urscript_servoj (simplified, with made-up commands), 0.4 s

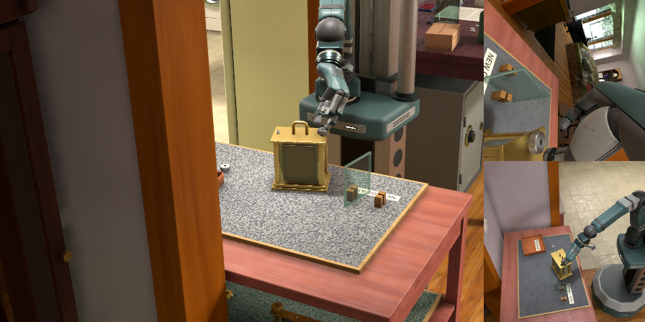R joints -30 10 101 16 -40, 592 293 182, 51 -15 -85, 48 87 13, 19, tips 15 23 124, 15 71 125, 6 43 74. Torso joints 479. Base. Camera 2008 1218 897, -69 -58 -43, -62 78 -5
servoj([-0.5201, 0.1730, 1.7557, 0.2807, -0.7002])
rq_move(205)
set_thumb([0.015, 0.023, 0.124])
set_index([0.015, 0.071, 0.125])
set_middle([0.006, 0.043, 0.074])
set_torso([0.479])
set_base([0.000, 0.000, 0.0000])

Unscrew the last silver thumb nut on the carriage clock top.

servoj([-0.4795, 0.2256, 1.6742, 0.3268, -0.1133])
set_base([0.000, 0.000, 0.0002])
